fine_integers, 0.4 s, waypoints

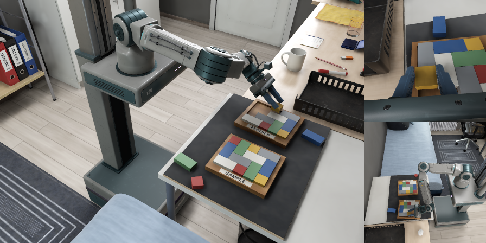R 586 236 77, 81 -6 -58, -7 -100 -1, 36. Base. Camera 797 -791 852, -41 62 -67, 84 55 0
58567,23609,7660,27658,-1067,14236,3619,0,0,0

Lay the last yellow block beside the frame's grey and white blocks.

58680,23579,6543,27704,-944,14254,3332,15,0,4
